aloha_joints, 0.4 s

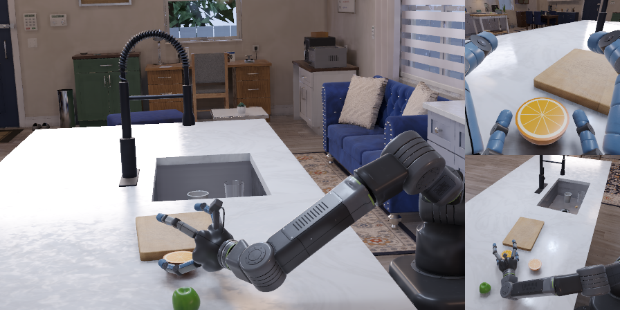R joints -60 58 -41 80 114 -68 81, 654 118 87, 61 -79 3, -55 -45 -70, 126, tips 0 -71 147, 71 0 147, 0 71 147, -71 0 147. Camera 648 1621 576, -7 -98 -21, -100 8 -4
[-1.044, 1.006, -0.718, 1.398, 1.984, -1.186, 1.414, 0.84, 0.000, -0.071, 0.147, 0.071, 0.000, 0.147, 0.000, 0.071, 0.147, -0.071, 0.000, 0.147]

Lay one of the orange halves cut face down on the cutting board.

[-1.043, 1.038, -0.714, 1.394, 1.995, -1.183, 1.437, 0.84, 0.000, -0.071, 0.147, 0.071, 0.000, 0.147, 0.000, 0.071, 0.147, -0.071, 0.000, 0.147]
